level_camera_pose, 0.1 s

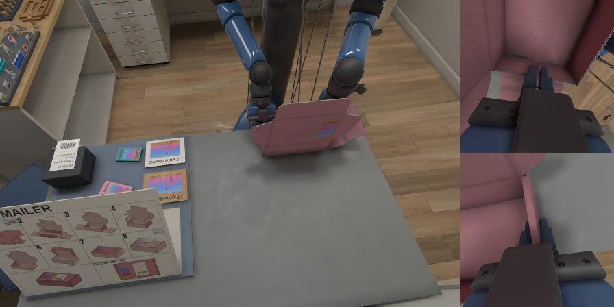R 94 737 494, 4 82 -57, -100 -2 -10, 14. L 312 692 525, 1 100 -1, -12 1 99, 9. Base. Camera 761, -2 86 50, 100 2 0
R523684374504582443400498490014 L578673381501600499488501599009 B500500500

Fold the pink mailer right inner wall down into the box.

R523687373504582443400498490010 L578671381500600500487500599010
